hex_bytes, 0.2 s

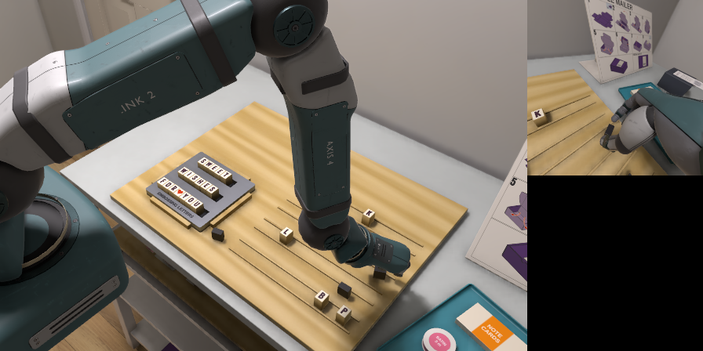R 202 767 596, 3 90 44, 96 9 -25, 18, tips 15 24 125, 15 70 125, 7 44 74. Base. Camera 1627, -1 68 74, 100 1 0

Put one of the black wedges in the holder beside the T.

7F98128117F480E809CEA800800800800800800800800800800800800
